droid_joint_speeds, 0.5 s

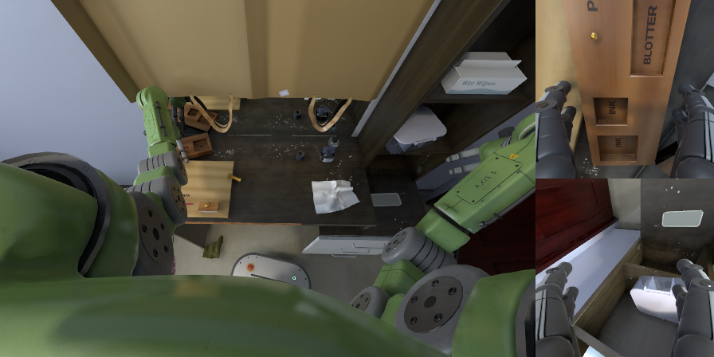R joints 32 -7 71 70 129 125 -1, 512 -503 295, 39 -39 -84, -11 88 -46, 126, tips 18 -74 147, 18 74 147, -18 74 147, -18 -74 147. L joints 34 38 4 51 38 -119 -143, 522 506 30, -6 -1 -100, 85 52 -6, 126, tips 18 75 146, 18 -75 146, -18 -75 146, -18 75 146. Torso joints 708. Base. Camera 96 15 774, 44 10 -89, 22 -98 0

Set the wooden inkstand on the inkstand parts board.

[0.00, 0.00, 0.00, 0.00, 0.00, 0.00, 0.00, 0.00, 0.000, 0.000, 0.000, 0.000, 0.000, 0.000, 0.000, 0.000, 0.000, 0.000, 0.000, 0.000, 0.00, 0.01, -0.01, -0.02, -0.02, 0.03, -0.02, 0.08, 0.000, -0.024, 0.001, 0.000, 0.019, 0.001, 0.000, 0.021, 0.001, 0.000, -0.018, 0.001, 0.000, 0.000, 0.000, 0.000]
